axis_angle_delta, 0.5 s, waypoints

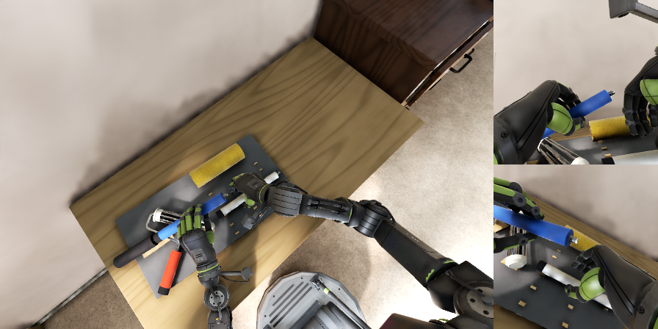R 566 -60 869, 8 22 -97, 100 -5 7, 38, tips 15 20 124, 21 74 126, 4 74 126, -12 74 121, -27 76 109. L 595 58 924, 77 -54 -34, -48 -14 -86, 23, tips 16 -27 124, 22 -66 126, 4 -65 125, -12 -64 122, -27 -63 109. Base. Camera 387 64 1668, 29 -25 -92, -66 -76 0

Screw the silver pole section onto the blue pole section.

right position: 0.0 0.0 -3.1; gripper: 3.1; thumb: 0.0 0.6 0.0; index: 0.0 -0.6 0.0; middle: 0.0 -0.6 0.0; ring: 0.0 -0.5 0.1; little: 0.0 -0.5 0.0
left position: 0.0 0.0 0.0; rotation: -0.66 0.23 0.72 0.1; gripper: 0.8; thumb: 0.4 -3.5 -1.6; index: -0.2 2.1 -0.7; middle: 0.1 0.9 -0.4; ring: 0.1 0.6 -0.2; little: 0.0 0.1 0.0
base: 0.0 0.0 0.0
